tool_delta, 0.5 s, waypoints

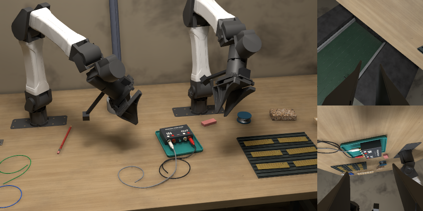R -87 667 1113, 70 68 21, -30 1 96, 75. L 185 599 1028, -17 68 -72, 85 47 24, 30. Camera 789, 0 49 87, 100 0 0

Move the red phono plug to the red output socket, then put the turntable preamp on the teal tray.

done
